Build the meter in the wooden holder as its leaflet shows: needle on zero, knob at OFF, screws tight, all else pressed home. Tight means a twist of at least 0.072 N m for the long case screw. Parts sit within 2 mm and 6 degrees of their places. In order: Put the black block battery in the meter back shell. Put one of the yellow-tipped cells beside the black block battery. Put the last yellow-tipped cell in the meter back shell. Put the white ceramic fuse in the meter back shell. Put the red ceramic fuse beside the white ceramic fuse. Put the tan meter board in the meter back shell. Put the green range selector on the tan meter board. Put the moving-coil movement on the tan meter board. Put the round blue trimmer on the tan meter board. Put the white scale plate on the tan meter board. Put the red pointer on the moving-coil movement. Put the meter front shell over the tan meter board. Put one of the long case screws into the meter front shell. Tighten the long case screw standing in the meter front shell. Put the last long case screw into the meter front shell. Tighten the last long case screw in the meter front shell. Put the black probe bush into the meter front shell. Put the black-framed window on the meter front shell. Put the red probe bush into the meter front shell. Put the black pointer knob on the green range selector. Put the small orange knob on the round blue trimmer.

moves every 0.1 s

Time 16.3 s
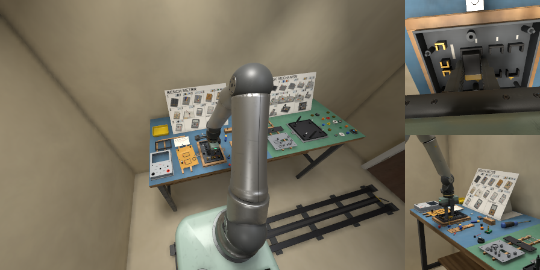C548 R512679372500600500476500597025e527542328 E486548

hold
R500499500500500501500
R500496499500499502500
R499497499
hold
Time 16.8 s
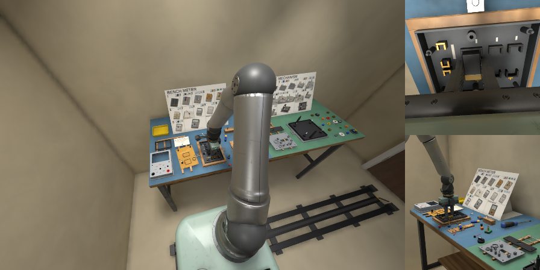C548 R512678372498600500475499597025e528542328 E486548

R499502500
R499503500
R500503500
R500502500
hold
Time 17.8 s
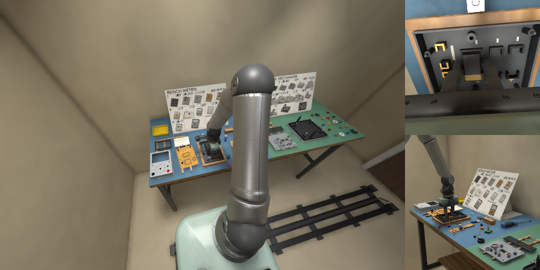C548 R512679372498600500475500597032e528543329 E486548

R500495500
R500486500
R503478504500507500500
R509475511500520500500
R515480518500532500500
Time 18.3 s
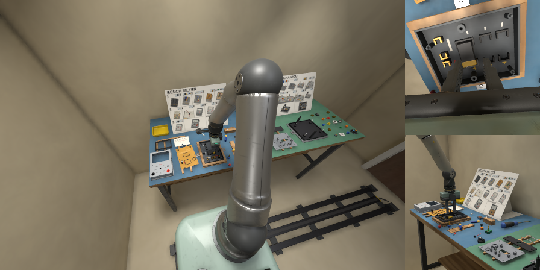C548 R514671374498600500489499599032e529538323 E486548

R519491522499541500500
R521499525499546500500
R522502526500548499500
R523502526500548499500
R522501526500548499500
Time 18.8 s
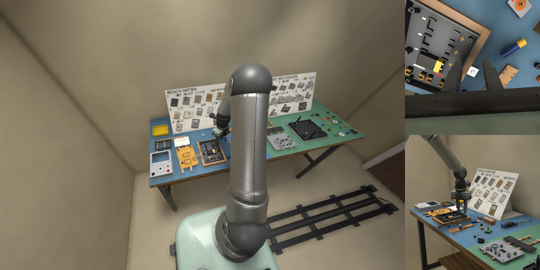C548 R527669389499600501576500565032e527542328 E486548

R522501525500547500500
R521501524500546500500
R519501522500542500500
R516502519500535500500
R512504514500525500500
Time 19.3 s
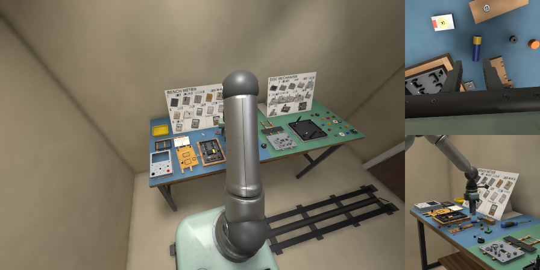C548 R537670401500600500600500493032e523549335 E486548

R507507509500515500500
R504507504500508499500
hold
R500501500500501500500
hold
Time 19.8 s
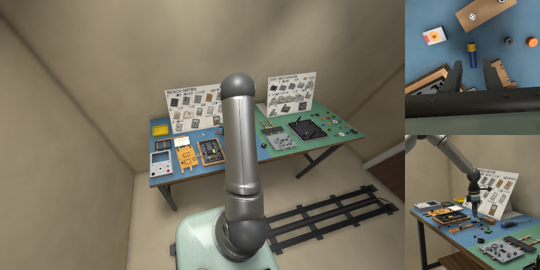C548 R538672403500600500598500482032e522552338 E486548

hold
R500511500500499500493
R500522500
R500521500
R500514500
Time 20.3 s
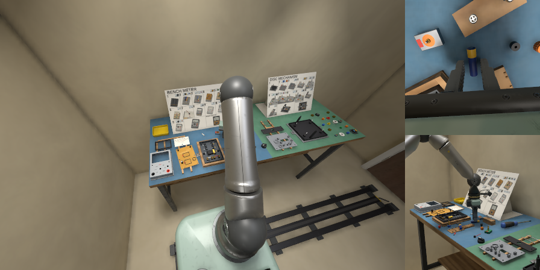C548 R538679403500600500599500483025e523556341 E486548

R500509500
R500507500
hold
hold
hold
R500500500500500500475
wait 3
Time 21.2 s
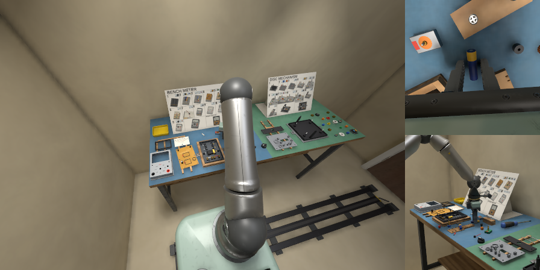C548 R538682403500600500599500483025e523557342 E486548

hold
hold
R500494500
R500485500
R495475496500506500500
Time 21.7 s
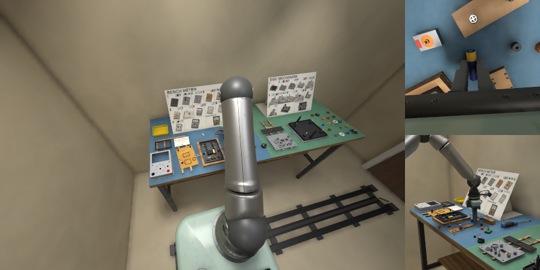C548 R538679403500600500599500483013e523556341 E486548

R487468490500516500500
R475473482500528500500
R464488473500540500500e464484478
R458499468499547500500e459490479
R457501468500549500500e461492478
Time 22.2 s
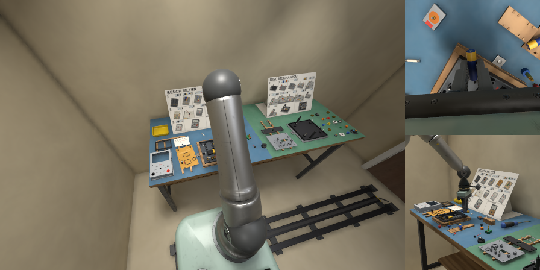C548 R523669391500600500571500430013e508546329 E486548

R463505472500544500500e466496481
R471511478500534500500
R481516485499522500500
R492516494500510500500
R499513499
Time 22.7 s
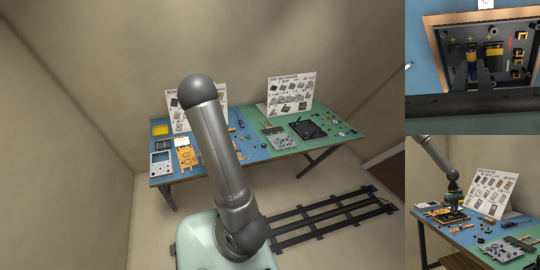C548 R510675381501600500524500403013e495547324 E486548

R500506500
hold
hold
hold
R500501500
R500502500500501500500
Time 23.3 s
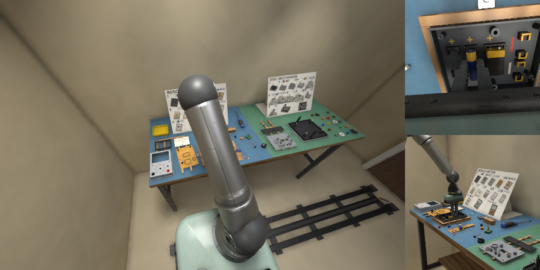C548 R509676381500600500524500403013e495547325 E486548

R500502500
R500503500
R500504500
R500503500
R500502500
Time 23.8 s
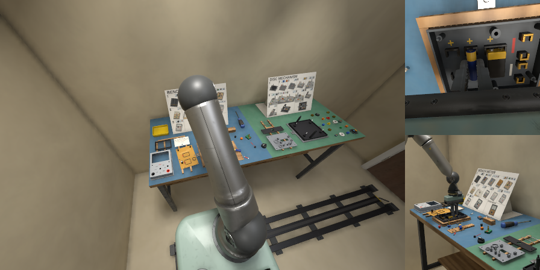C548 R510678381501600500523500403013e495548326 E486548

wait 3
R500505500
R500509500
R500508500
hold
R500502500
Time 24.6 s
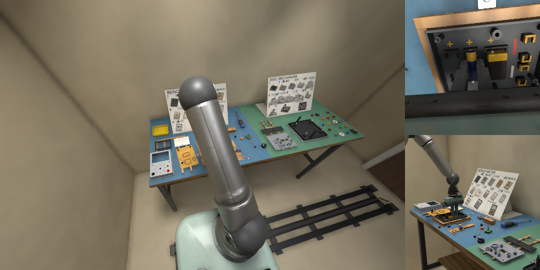C548 R510679381500600500523500403013e495549328 E486548

R500500500
hold
hold
R500500500500500500510
R500500500500500500507
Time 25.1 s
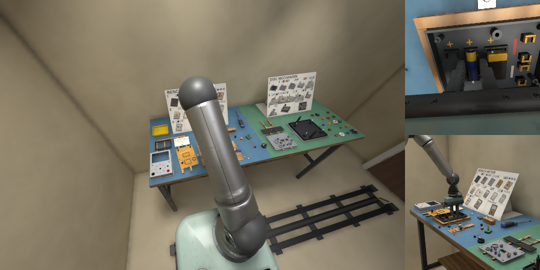C548 R510679381500600500523500403023e495549327 E486548

hold
hold
R500495500
R500486500
R508478499500502500500
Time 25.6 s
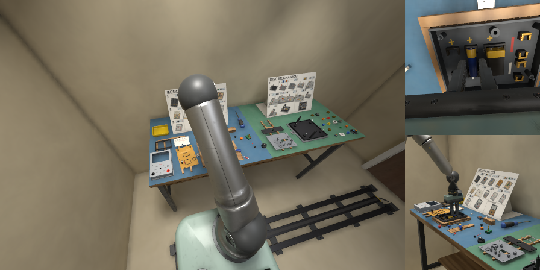C548 R510676381500600500523500403020e495547325 E486548

R522475498500506500500
R537480496500511500500
R551491494499515500500
R557500495499517500500
R557502494500517500500
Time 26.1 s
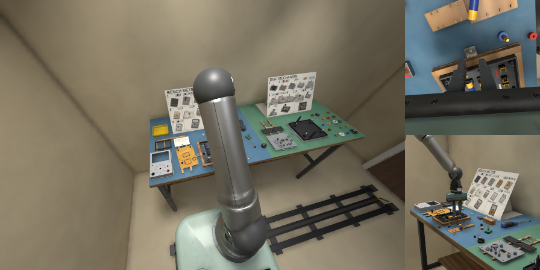C548 R535669379500600500497500400020e505543324 E486548

R552502494500515500500
R543502495500512500500
R531504497500509500500
R519507498500506500500
R509507499
